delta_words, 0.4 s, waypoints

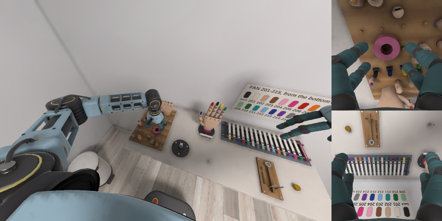R 430 300 159, 0 100 0, -94 0 33, 112, tips 19 -66 131, 19 66 131, -19 66 131, -19 -66 131. L -56 552 362, 0 100 1, -89 0 45, 54, tips 19 35 131, 19 -35 131, -19 -35 131, -19 35 131. Base. Camera 616, 0 75 66, 100 0 0

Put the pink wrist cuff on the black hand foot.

R right 0 tipaway 0 L down 37 open 1t500500500i500500500m500500500r500500500 B500500500
